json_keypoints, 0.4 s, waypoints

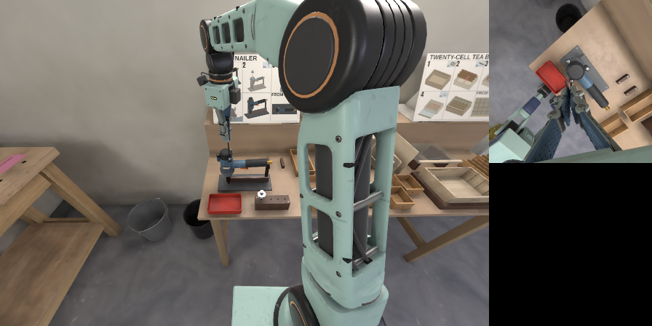R 500 207 1119, -1 0 -100, 93 -37 0, 3. Base. Camera 2 136 1473, 72 1 -70, 2 -100 0
{"arm": {"points": [500.4, 207.6, 1238.9, 489.2, 211.6, 1118.9, 510.2, 203.1, 1118.8]}, "base": [0.0, 0.0, 0.000]}

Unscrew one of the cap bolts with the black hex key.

{"arm": {"points": [501.4, 207.9, 1232.2, 491.5, 211.4, 1112.3, 510.1, 204.0, 1112.2]}, "base": [0.0, 0.1, 0.000]}
